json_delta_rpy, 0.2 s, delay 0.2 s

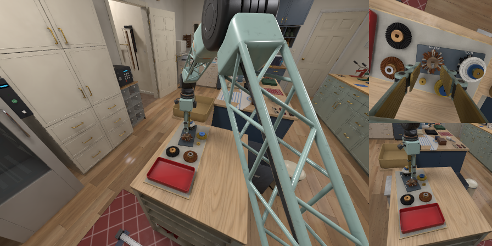R 745 496 154, -2 -1 -100, 98 18 -2, 56. Camera 61 243 719, 75 30 -59, 37 -93 0

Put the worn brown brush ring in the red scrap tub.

{"arm": {"position": {"x": 0.1, "y": 0.0, "z": 0.0}}}
